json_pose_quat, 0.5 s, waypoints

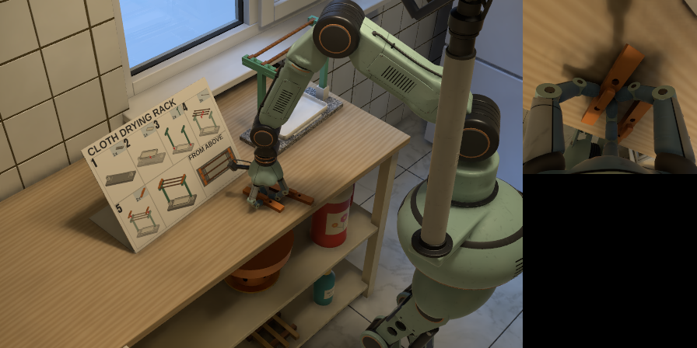R 424 218 1, 1 -1 -100, 9 -100 1, 19, tips 0 -23 133, 12 9 131, -10 9 131. Base. Camera -475 1180 1289, 51 -54 -67, -72 -69 0
{"arm": {"position": [0.424, 0.218, 0.001], "rotation": [0.003, 0.999, 0.046, 0.004], "gripper": 0.019, "thumb": [0.000, -0.023, 0.133], "index": [0.012, 0.009, 0.131], "middle": [-0.010, 0.009, 0.131]}, "base": [0.000, 0.000, 0.000]}

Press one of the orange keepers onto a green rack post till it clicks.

{"arm": {"position": [0.424, 0.218, 0.013], "gripper": 0.004, "thumb": [0.000, -0.013, 0.128], "index": [0.008, 0.003, 0.127], "middle": [-0.005, 0.000, 0.126]}}
